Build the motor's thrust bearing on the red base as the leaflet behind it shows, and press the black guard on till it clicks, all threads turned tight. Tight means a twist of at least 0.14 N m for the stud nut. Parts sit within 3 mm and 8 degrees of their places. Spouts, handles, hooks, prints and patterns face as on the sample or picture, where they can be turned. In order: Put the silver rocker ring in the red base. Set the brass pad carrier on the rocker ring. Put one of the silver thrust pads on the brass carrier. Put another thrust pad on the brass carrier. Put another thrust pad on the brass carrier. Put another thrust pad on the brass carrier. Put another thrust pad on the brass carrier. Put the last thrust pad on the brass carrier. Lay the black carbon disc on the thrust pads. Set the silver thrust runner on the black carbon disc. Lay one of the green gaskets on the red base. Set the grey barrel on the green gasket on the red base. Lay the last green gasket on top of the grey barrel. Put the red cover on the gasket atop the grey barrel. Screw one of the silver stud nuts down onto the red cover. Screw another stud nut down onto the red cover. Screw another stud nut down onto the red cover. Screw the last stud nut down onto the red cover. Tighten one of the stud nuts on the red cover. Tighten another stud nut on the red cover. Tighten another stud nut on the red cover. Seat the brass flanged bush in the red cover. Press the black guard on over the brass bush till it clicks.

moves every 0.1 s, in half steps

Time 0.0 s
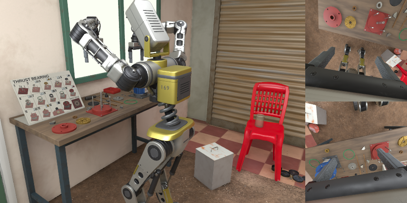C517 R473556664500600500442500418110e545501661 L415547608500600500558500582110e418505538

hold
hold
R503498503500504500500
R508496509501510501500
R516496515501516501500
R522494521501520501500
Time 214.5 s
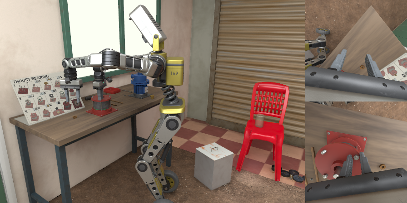C517 R413616640500600500487500401020e440562706 L387601578500600500401500512051e450535542

R499500501500382500500
R500500500500382500500
R501500499500390500500
R500500500501430499500
R500500500501472499500
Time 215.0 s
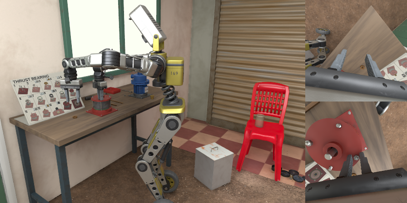C517 R413616640500600501566500425020e439560707 L387601578500600500401500512051e450535542

hold
hold
R500500500500550500489
R500500500499598501500
R500500500499618501500
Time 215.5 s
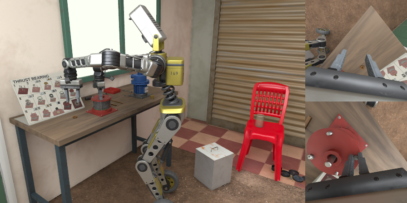C517 R413616639500600500528500404012e440561706 L387601578500600500401500512051e450535542

R499500501500618500500
R499500501500620500500
R499500501500620500500e500512497
R499500501500620500500
R499500501500620500500
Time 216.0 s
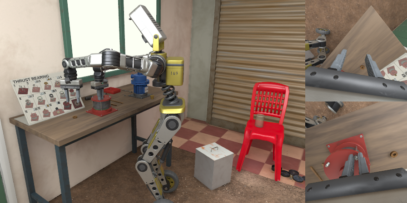C517 R413617639500600500428500431012e440563706 L387601578500600500401500512051e450536542

R499500501500620500500
R499500501500620500500
R499500501501620501500
R499500501501620501500
R499500501500618500500
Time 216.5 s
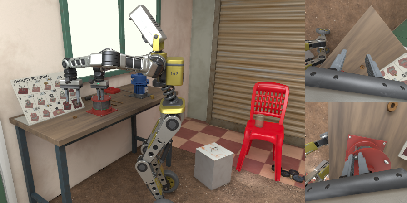C517 R413617639500600500405500532012e440564706 L387601578500600500401500512051e450535542

R499500501500618500500
R499500501500620500500e503516500
R499500501500620500500
R499500501500620500500
R499500501500620500500
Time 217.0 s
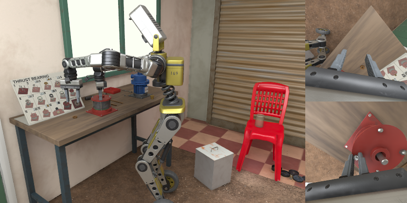C517 R413617639500600500485500599012e440568706 L387601578500600500401500512051e450535542

R499500501501620499500
R499500501501618499500
R499500501501618501500
R499500501501620501500
R499500501500620500500
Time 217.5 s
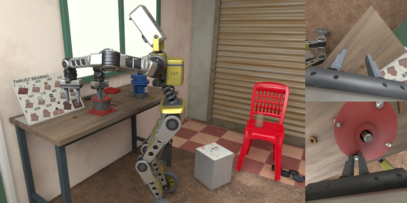C517 R413617639500600500581500559012e441570705 L387601578500600500401500512051e450535542

R499500501500612500500
R499500501500570500500
R499500501500526500500
hold
hold
R499500501500496500510
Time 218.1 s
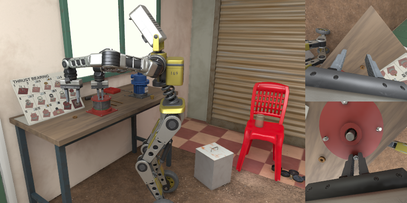C517 R413617639500600500598500521012e441572705 L387601578500600500401500512051e450535542

R499500501500486500508
R500500500500446500500
R501500499500406500500e499496499
R501500499500386500500
R501500499500382500500
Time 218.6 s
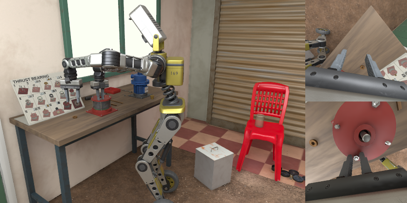C517 R413617640500600500571500571020e441571705 L387601578500600500401500512051e450535542

R500500500500380500500
R500500500500380500500
R500500500500382500500
R500498500500382500500
R500498500500382500500
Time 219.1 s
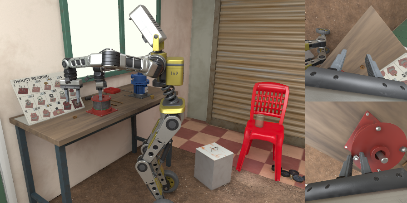C517 R413617640500600500470500595020e440567706 L387601578500600500401500512051e450535542

R500500500500382500500
R500500500500382500500
R500500500500380500500
R500500500500380500500
R500500500499382499500
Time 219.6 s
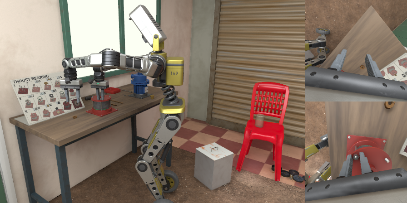C517 R413617640500600501402500518020e440564706 L387601578500600500401500512051e450535542

R500498500499382499500
R500500500500382500500
R500500500500382500500
R500500500500382500500
R500500500500382500500
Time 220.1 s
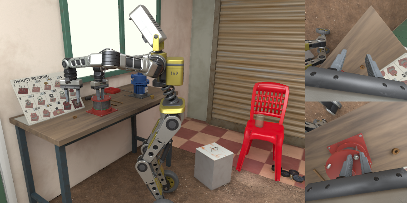C517 R413616640500600500438500422020e440562706 L387601578500600500401500512051e450535542

R500500500500380500500
R500500500500380500500
R500500500500382500500
R500500500500382500500
R500498500500390500500e500502500
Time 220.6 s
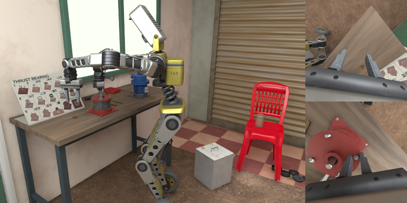C517 R413616640500600500540500408020e439560707 L387601578500600500401500512051e450535542

R500498500500430500500
R500500500500472500500
hold
hold
R500500500500546500489
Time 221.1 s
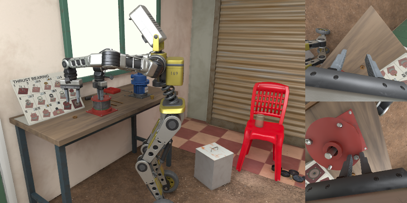C517 R413616640500600500567500426020e439561707 L387601578500600500401500512051e450536542

R500500500500592500500
R500500500500610500500
R500500500500610500500
R500502500500610500500
R500502503500612500500
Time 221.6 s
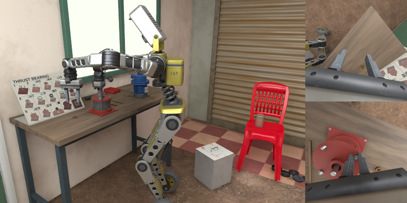C517 R413616639500600500481500402014e440561707 L387601578500600500401500512051e450536542

R499502501500612500500
R500502500500610500495
R500502500500610500500
R500502500500612500500
R499502501500612500500
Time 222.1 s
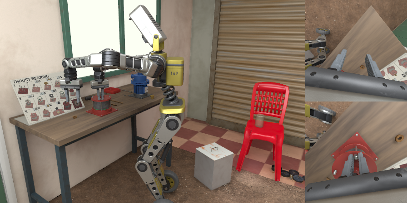C517 R413616640500600500406500465013e440563706 L387601578500600500401500512051e450536542

R499502501500610500500e501514499
R499502501500610500500
R499502501500610500500
R499502501500612500500
R499502501500612500500
